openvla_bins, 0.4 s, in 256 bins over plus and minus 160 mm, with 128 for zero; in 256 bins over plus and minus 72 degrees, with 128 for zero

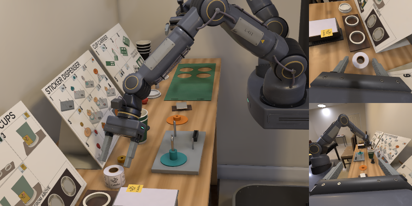R 111 -300 1644, -14 53 -84, -98 3 19, 110. L -111 162 1117, -27 94 -21, -86 -13 49, 73. Base. Camera 1444, -7 -92 -39

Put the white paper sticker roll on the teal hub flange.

128 128 128 128 128 128 255 126 153 132 128 128 128 169 128 128 128
